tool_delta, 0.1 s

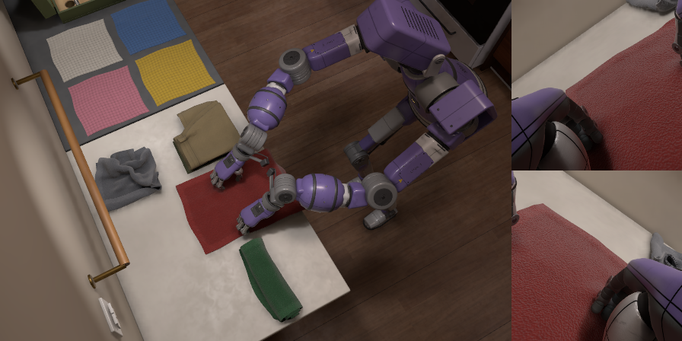R -95 1598 729, 1 100 -3, -88 0 -47, 45, tips 15 16 124, 20 77 125, 4 76 125, -12 78 121. L -19 1598 591, -2 100 3, 88 0 47, 46, tips 15 -16 124, 21 -77 126, 4 -77 125, -13 -77 122. Base. Camera 2415, 0 90 44, 100 0 0

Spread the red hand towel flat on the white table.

R501508502500500500499t500502500i501501500m499503501 L498493502500500500501t501499500i499498500m500497501r500500500
